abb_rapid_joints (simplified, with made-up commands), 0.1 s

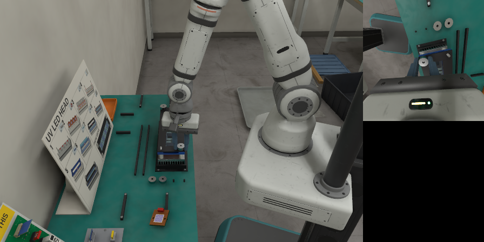R joints -16 22 142 -1 16 94, 372 90 897, 0 -1 -100, 97 23 0, 24. Torso joints 541. Base. Camera 86 811 1600, 29 -74 -61, -93 -36 -1
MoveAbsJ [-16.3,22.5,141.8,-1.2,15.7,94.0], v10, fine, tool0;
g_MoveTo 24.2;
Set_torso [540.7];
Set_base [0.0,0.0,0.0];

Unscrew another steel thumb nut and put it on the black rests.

MoveAbsJ [-16.1,22.5,141.5,-0.4,16.3,62.0], v40, fine, tool0;
g_MoveTo 0.0;
